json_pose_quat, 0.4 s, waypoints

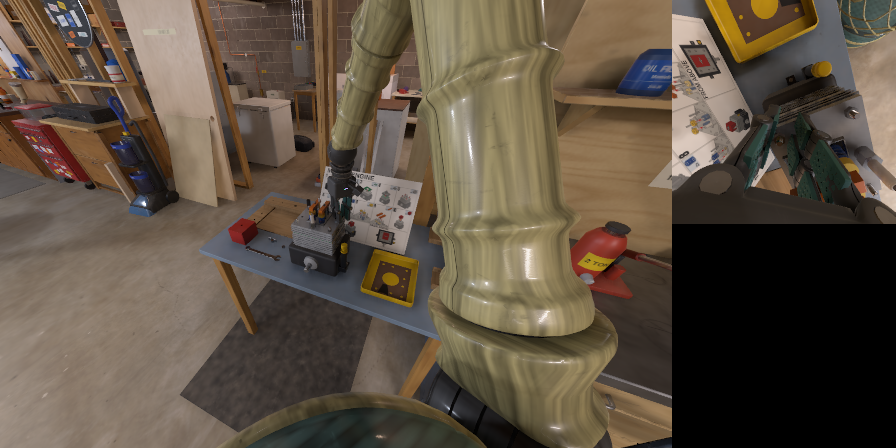R 667 -408 215, 0 -1 -100, 6 100 -1, 22. Base. Head -32 38. Camera 124 -45 682, 67 -42 -62, -53 -85 0
{"arm": {"position": [0.667, -0.408, 0.215], "rotation": [0.000, 0.030, 1.000, -0.003], "gripper": 0.022}, "base": [0.000, 0.000, 0.000], "head": [-0.560, 0.663]}

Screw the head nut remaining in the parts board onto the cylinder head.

{"arm": {"position": [0.673, -0.422, 0.215], "rotation": [0.001, -0.438, 0.899, -0.002]}, "head": [-0.557, 0.662]}
